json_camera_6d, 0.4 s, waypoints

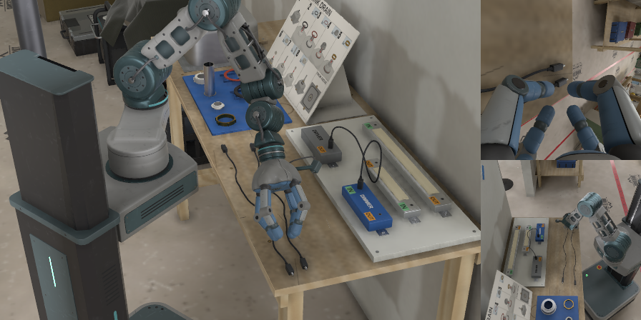R 97 156 1674, 16 96 -22, -60 -8 -79, 33, tips 0 -26 157, 26 0 157, 0 26 157, -26 0 157. Base. Camera 1092, -2 -85 -53
{"arm": {"position": [0.097, 0.156, 1.674], "rotation": [0.782, -0.256, -0.569, -0.603, -0.078, -0.794], "gripper": 0.033, "thumb": [0.000, -0.026, 0.157], "index": [0.026, 0.000, 0.157], "middle": [0.000, 0.026, 0.157], "ring": [-0.026, 0.000, 0.157]}, "base": [0.000, 0.000, 0.000]}

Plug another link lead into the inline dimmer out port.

{"arm": {"position": [0.129, 0.188, 1.657], "rotation": [0.771, -0.335, -0.542, -0.612, -0.151, -0.777], "gripper": 0.033, "thumb": [0.000, -0.026, 0.157], "index": [0.026, 0.000, 0.157], "middle": [0.000, 0.026, 0.157], "ring": [-0.026, 0.000, 0.157]}, "base": [0.000, 0.000, 0.000]}
